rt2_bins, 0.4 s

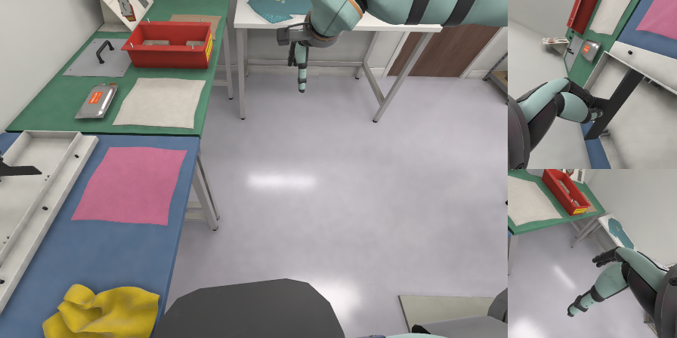R 555 -153 294, 0 0 -100, 100 0 0, 81, tips 13 -10 103, 18 89 104, 3 89 105. L 521 619 108, 3 25 -97, -99 11 0, 0, tips 14 -34 104, 18 -45 106, 6 -45 105. Base. Camera 114 -7 577, 57 -7 -82, -11 -99 1

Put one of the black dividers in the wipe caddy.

0 128 128 128 128 128 128 0 128 128 128 128 128 128 128 128 128 130 127 126 145 122 121 255 128 128 128 128 128 128 128 128 128 128 128 128
